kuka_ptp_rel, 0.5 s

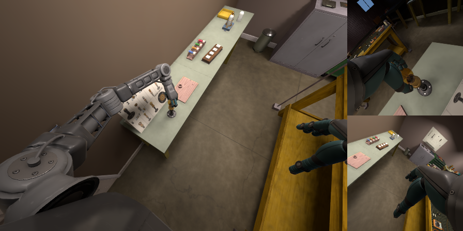R joints 104 60 -69 131 82 -98 69, 421 -184 1467, 0 0 -100, 100 0 0, 96, tips 15 -12 123, 21 106 124, 4 106 125, -13 107 122. L joints 50 36 -51 54 94 -91 -106, 554 296 1051, 0 -1 -100, 39 92 -1, 56, tips 15 -11 125, 24 -82 126, 6 -82 125, -10 -40 62. Torso joints 604. Base. Camera 210 35 1746, 35 24 -90, 57 -82 0

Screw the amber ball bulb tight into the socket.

R: PTP_REL {A1 -0.06, A2 0.02, A3 -0.05, A4 0.02, A5 -0.10, A6 0.07, A7 0.00}
L: PTP_REL {A1 -16.08, A2 14.61, A3 5.42, A4 27.98, A5 -9.47, A6 35.22, A7 56.55}
L: GRIP(55.0)
L: SET_ring({ring_x 0.0, ring_y 0.1, ring_z 1.0})
